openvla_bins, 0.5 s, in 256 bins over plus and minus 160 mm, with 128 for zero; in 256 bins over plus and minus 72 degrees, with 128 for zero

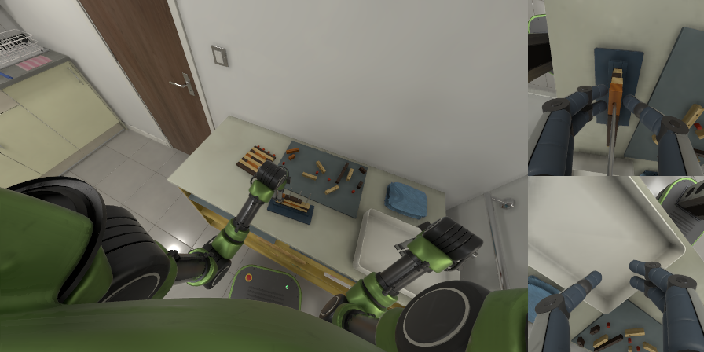R 499 244 610, 0 54 84, -93 30 -19, 35, tips 0 -27 146, 12 25 147, -12 25 147. L 73 78 768, 11 60 79, 36 -77 53, 20, tips 0 18 146, 12 -19 147, -12 -19 147. Base. Camera 801, 0 -54 -84

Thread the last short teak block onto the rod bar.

128 128 128 128 128 128 71 128 128 128 128 128 128 128 128 128 122 119 115 128 127 127 44 128 128 128 128 128 128 128 128 128 128 128 128
